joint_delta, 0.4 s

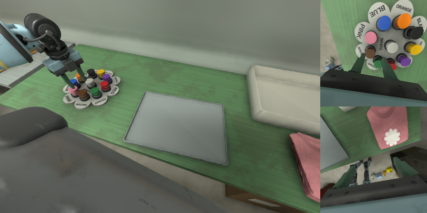R joints 146 65 -98 121 -69 100 -123, 394 -303 1083, 0 0 -100, 0 -100 0, 110. L joints 103 87 -76 102 -91 92 -83, 414 531 949, 0 1 -100, 99 -15 0, 47. Torso joints 416. Base. Head 25 52. Camera 177 32 1316, 56 26 -78, 42 -91 0

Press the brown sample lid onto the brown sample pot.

R503500502500502502501500 L633428465385506595458535 T498
